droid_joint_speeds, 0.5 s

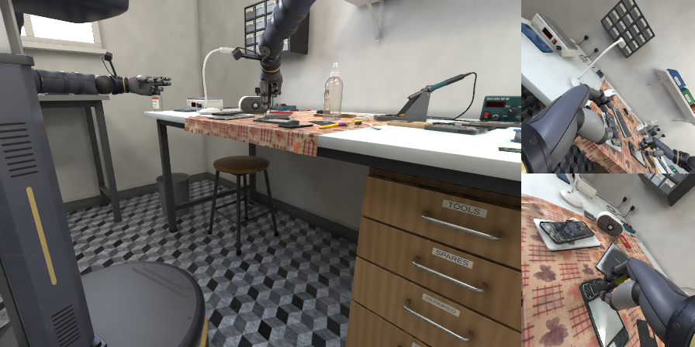R joints 74 55 -109 104 26 -26 62, 546 -193 816, 14 8 -99, 87 47 16, 4, tips 17 38 124, 24 58 125, 5 55 124, -10 43 55, -22 42 50. L joints -17 27 7 103 120 -36 -3, 470 230 905, 29 -96 0, -96 -29 0, 35, tips 15 -22 124, 24 -72 125, 6 -72 125, -10 -40 66, -22 -39 59. Torso joints 703. Base. Camera -283 -670 856, 82 49 -29, 52 -86 0

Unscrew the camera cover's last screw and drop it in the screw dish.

[0.00, 0.00, 0.00, 0.00, 0.00, 0.00, 0.00, 0.77, -0.002, -0.020, 0.001, 0.001, 0.013, 0.001, 0.002, 0.017, 0.002, 0.000, -0.006, 0.011, 0.001, -0.004, 0.012, 0.00, 0.00, 0.00, 0.00, 0.00, 0.00, 0.00, 0.64, 0.000, 0.000, 0.000, 0.000, 0.000, 0.000, 0.000, 0.000, 0.000, 0.000, 0.000, 0.000, 0.000, 0.000, 0.000, 0.000, 0.000, 0.000, 0.000]
